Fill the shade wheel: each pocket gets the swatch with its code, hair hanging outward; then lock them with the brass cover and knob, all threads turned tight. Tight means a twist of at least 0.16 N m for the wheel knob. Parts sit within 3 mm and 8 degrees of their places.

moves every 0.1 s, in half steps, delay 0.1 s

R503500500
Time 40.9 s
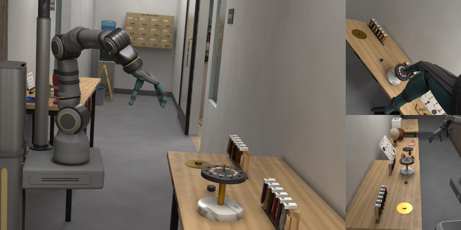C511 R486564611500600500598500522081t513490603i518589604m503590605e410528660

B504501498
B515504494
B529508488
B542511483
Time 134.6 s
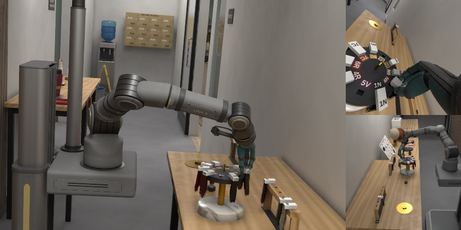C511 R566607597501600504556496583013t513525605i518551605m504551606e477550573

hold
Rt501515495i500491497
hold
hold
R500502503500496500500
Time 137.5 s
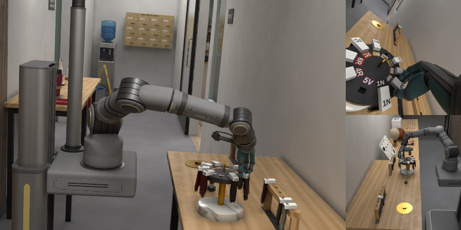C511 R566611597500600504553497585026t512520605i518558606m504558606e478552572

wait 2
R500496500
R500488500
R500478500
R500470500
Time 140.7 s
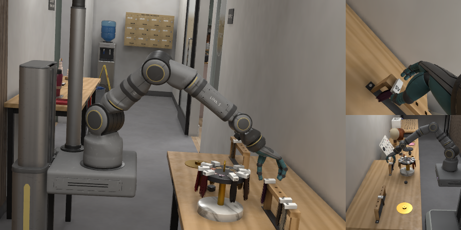C511 R591618613509600500599491507048t512509605i518569606m503569605e493535605

Rt500505500i500495500m500495500
R500506497t500504500i500495500m500495500
Rt500504500i500494500m500495500
Rt500504500i500494500m500495500
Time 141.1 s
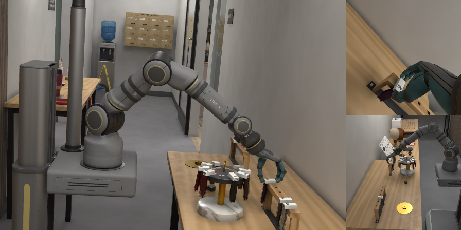C511 R591620613509600500599491507036t512514605i518563606m504563605e494536605

Rt500504500i500494500m499500500
R500498500i500497499m500499499
R500494500t501509498i500494498m500498499
R500484500t501514497i500491498m501495499
R498470499
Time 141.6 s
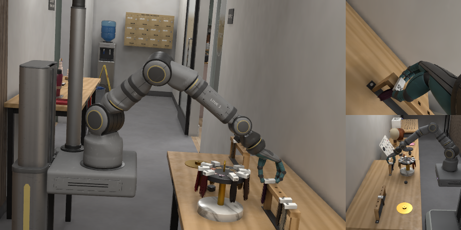C511 R591620613509600500599491507033t512516605i518561605m503562605e494536605

R496452495501498498500t501514497i499490498m500494499
R494430491502494501500
R487404480502484501500
R480382470500472503500
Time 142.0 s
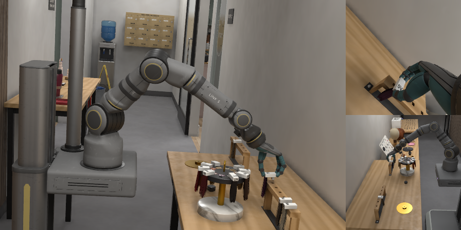C511 R591613613509600501599491508031t512517604i517560605m503561605e491534603

R465374456499456502500
R453380443499444502500
R435398429499432502500e449528415
R423418420498424503500e456540415
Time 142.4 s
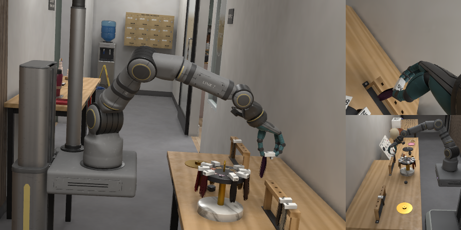C511 R586593607507600502595493529031t512517604i517560605m503561605e482532593

R411446416498418503500e463548422
R402472417498416503500
R395504427499416504500
R391532439498418503500
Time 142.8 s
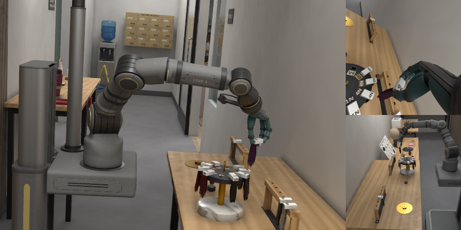C511 R571582594505600502573495568031t513517604i517560605m503561605e474539580

R395562464498426503500
R404586488498438503500
R428600513499458502500
R452600527499476502500
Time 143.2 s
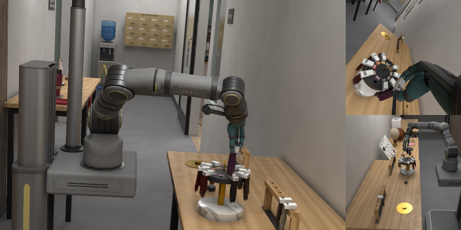C511 R554590586503600502538497593031t513517604i517560605m503561605e468545573

R474584528
R489562522
R496536512
R501518506
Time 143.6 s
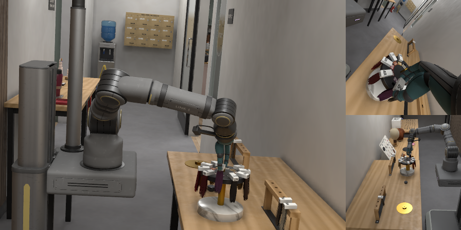C511 R547605590502600502528497596031t512517604i517560605m503561605e465548570

hold
hold
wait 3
R500502503
R500504503
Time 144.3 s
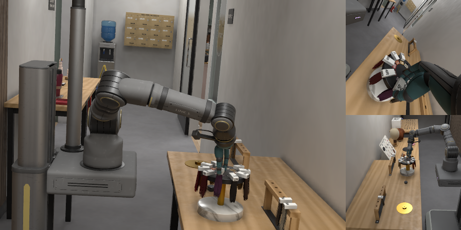C511 R547608591502600502528497596031t513517604i517560605m503561605e465549570

R500506503498500499500
R500510503
R502512501
R502514501
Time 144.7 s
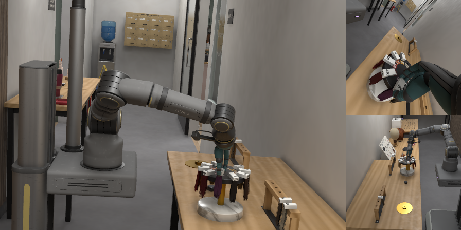C511 R547609591503600502528498596031t512517604i517560605m503561605e465549570

R500512500
R500510500
R500506500
hold
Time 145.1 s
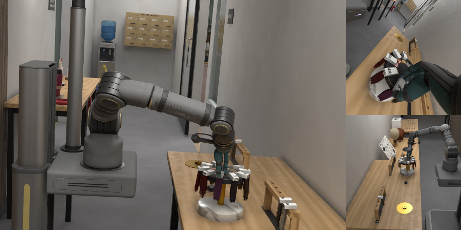C511 R547611591503600502528498596031t512517604i517560605m503561605e465549569

hold
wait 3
Rt500514497i500490498
hold
hold
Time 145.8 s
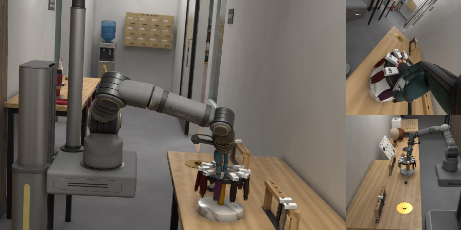C511 R547611591503600502528498596031t512517604i517560605m503561605e465549569

Rt500507499i500495499m500497499
R502502501t501500500i499500500m500499500
Rt501499500i500501500m500501500
Rt501499500i500502500m500502500
